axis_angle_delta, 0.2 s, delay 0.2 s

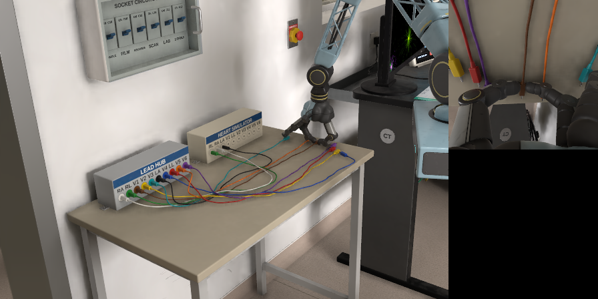R 487 -450 4, 5 -11 -99, 90 -43 9, 8, tips 0 -17 157, 30 124 158, 0 14 160, -30 124 158. Base. Camera 259 1490 799, 27 -88 -38, -96 -27 -6

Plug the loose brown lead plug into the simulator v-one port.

position: 0.0 0.0 -0.1; gripper: 0.0; thumb: 0.0 0.5 -0.2; index: 0.0 -1.0 0.7; middle: 0.0 -0.9 -0.5; ring: 0.0 -1.2 1.0
base: 0.0 0.0 0.0
